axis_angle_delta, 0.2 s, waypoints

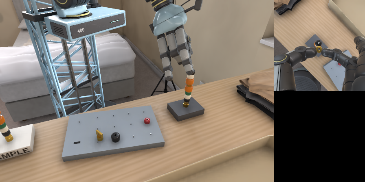R 680 -7 210, 50 9 -86, 27 -96 6, 10, tips 0 -18 158, 30 95 176, 0 14 160, -30 103 173. Camera 929 -522 466, -56 61 -56, 75 66 -2

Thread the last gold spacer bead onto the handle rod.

position: 0.0 0.0 0.0; rotation: 0.55 -0.37 0.75 0.1; gripper: 0.0; thumb: 0.0 0.5 -0.3; index: 0.0 0.0 0.0; middle: 0.0 -0.8 -0.4; ring: 0.0 0.5 -0.4
